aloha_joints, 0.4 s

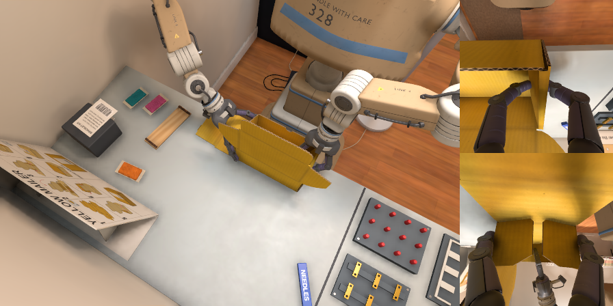R joints 84 41 -116 97 -23 19 -33, 386 -109 30, -2 72 -69, -100 -3 0, 126, tips 0 -77 145, 0 77 145. L joints 96 6 -110 107 -72 -17 102, 378 94 35, 28 -1 -96, -2 100 -2, 16, tips 0 18 144, 0 -15 144. Torso joints 524. Base. Camera 784 57 873, -35 -20 -91, -51 86 1
[1.671, 0.099, -1.928, 1.860, -1.251, -0.296, 1.774, 0.12, 0.000, 0.018, 0.144, 0.000, -0.015, 0.144, 1.475, 0.708, -2.017, 1.686, -0.405, 0.332, -0.577, 1.00, 0.000, -0.077, 0.145, 0.000, 0.077, 0.145, 0.524, 0.000, 0.000, 0.000]

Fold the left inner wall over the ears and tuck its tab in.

[1.657, 0.194, -1.925, 1.900, -1.169, -0.333, 1.664, 0.00, 0.000, -0.001, 0.137, 0.000, 0.008, 0.134, 1.472, 0.703, -2.017, 1.684, -0.404, 0.332, -0.578, 0.98, 0.000, -0.074, 0.145, 0.000, 0.074, 0.146, 0.524, 0.000, 0.000, 0.000]
